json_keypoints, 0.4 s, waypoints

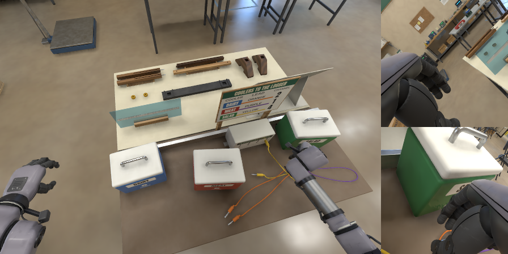R 383 -572 879, 6 4 -100, 43 -90 -1, 25, tips 15 27 125, 22 67 125, 5 66 126, -11 40 66, -27 37 60. L 490 394 1075, 38 8 -92, -92 17 -36, 40, tips 15 -19 124, 23 -75 126, 5 -74 125, -13 -75 122, -34 -75 110. Base. Head -15 60. Camera 224 -17 1659, 48 -13 -87, -26 -97 0
{"right": {"points": [376.0, -576.9, 999.1, 373.0, -551.6, 879.7, 392.1, -592.0, 879.0], "thumb": [15.1, 26.9, 124.5], "index": [22.2, 66.9, 125.3], "middle": [5.0, 66.5, 125.6], "ring": [-11.3, 39.8, 66.0], "little": [-27.0, 37.4, 59.8]}, "left": {"points": [444.5, 384.7, 1185.7, 462.1, 399.3, 1064.1, 517.4, 389.0, 1085.8], "thumb": [14.8, -19.1, 124.3], "index": [23.0, -74.5, 125.6], "middle": [5.0, -74.0, 125.3], "ring": [-13.2, -74.6, 121.8], "little": [-34.0, -75.2, 109.6]}, "base": [0.0, 0.0, 0.000], "head": [-0.261, 1.048]}

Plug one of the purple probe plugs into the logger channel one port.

{"right": {"points": [355.9, -640.1, 978.1, 342.1, -617.2, 859.0, 377.1, -645.0, 858.0], "thumb": [15.0, 27.0, 124.5], "index": [22.0, 66.8, 125.3], "middle": [5.0, 66.9, 125.7], "ring": [-11.3, 39.8, 66.1], "little": [-27.3, 37.3, 59.9]}, "left": {"points": [444.5, 384.8, 1185.7, 462.2, 399.7, 1064.1, 517.5, 389.3, 1085.8], "thumb": [15.1, -19.3, 124.2], "index": [23.2, -73.9, 125.8], "middle": [5.0, -73.7, 124.8], "ring": [-13.6, -74.3, 121.8], "little": [-34.3, -75.4, 109.5]}, "base": [0.1, 0.0, 0.000]}
